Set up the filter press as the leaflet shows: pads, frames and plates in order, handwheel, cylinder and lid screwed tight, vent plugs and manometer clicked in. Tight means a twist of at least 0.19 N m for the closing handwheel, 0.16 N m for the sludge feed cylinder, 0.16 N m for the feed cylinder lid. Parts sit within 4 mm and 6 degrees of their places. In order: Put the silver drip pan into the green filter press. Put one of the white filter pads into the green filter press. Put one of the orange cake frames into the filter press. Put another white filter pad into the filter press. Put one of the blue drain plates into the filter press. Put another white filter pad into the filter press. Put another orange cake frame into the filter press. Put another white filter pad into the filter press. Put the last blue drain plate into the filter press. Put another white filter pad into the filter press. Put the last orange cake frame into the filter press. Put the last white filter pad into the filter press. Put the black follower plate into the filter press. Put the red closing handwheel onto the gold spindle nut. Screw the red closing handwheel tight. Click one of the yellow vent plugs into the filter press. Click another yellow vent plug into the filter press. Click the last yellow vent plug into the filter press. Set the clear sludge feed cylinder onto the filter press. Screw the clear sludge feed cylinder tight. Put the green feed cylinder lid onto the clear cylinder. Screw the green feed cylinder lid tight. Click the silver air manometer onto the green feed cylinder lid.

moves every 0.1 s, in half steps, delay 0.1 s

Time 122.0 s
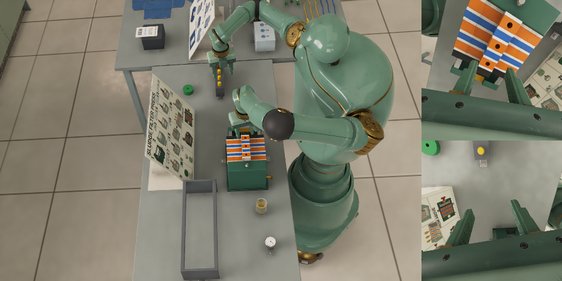C555 R487844584500600500600500507064e533795640 L510842490500600501404500472046e534750432

R490546603502554501500 L535496380e552486399
R489546608502556501500 L535496380
R490548610500556502500 L535496380498500499500
R489548608500556502500 L534496378
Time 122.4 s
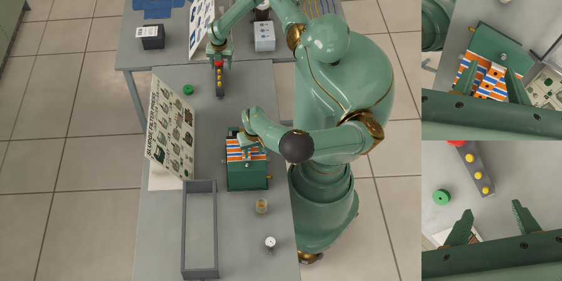C555 R484854606500600500594500467064e542776643 L517841465499600502404500472046e547748410

R491548605500556500500 L534494378e587536392
R491544597500552500500 L535494380e598562388
R492538584500544502500 L534496378e609576397
R496528559500532502500 L534496378e614578417
